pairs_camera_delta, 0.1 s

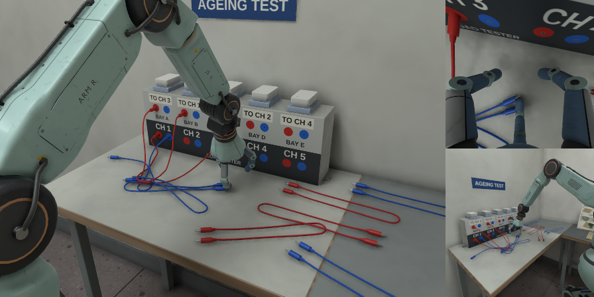R 28 68 1054, 14 68 72, 68 46 -57, 70, tips 0 -43 145, 38 21 145, -37 22 145. Base. Camera 546, -3 -90 -43

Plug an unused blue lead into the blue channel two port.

position x=-8 y=-3 z=+6 rotation rx=+0.0 ry=+0.0 rz=+0.0 grip=-1 thumb thumb_x=+0 thumb_y=+0 thumb_z=+0 index index_x=+0 index_y=+0 index_z=+0 middle middle_x=+1 middle_y=-1 middle_z=-1
